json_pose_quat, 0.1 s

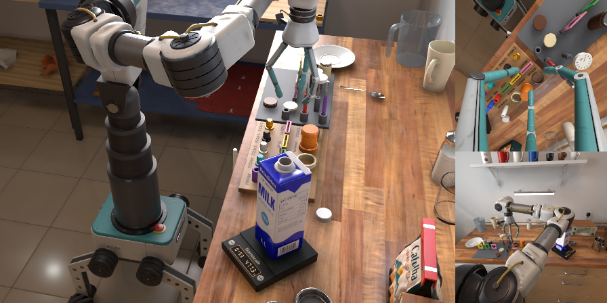R 515 -94 1037, 0 0 -100, 97 25 0, 62, tips 0 -37 199, 32 18 200, -32 19 199. Base. Camera 582 -1231 1770, -16 76 -63, 98 21 0
{"arm": {"position": [0.515, -0.094, 1.037], "rotation": [0.001, 0.613, 0.790, 0.002], "gripper": 0.062, "thumb": [0.000, -0.037, 0.199], "index": [0.032, 0.018, 0.200], "middle": [-0.032, 0.019, 0.199]}, "base": [0.000, 0.000, 0.000]}

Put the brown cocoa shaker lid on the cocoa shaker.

{"arm": {"position": [0.475, -0.036, 1.030], "rotation": [-0.001, 0.613, 0.790, 0.002], "index": [0.033, 0.019, 0.200], "middle": [-0.033, 0.019, 0.199]}}
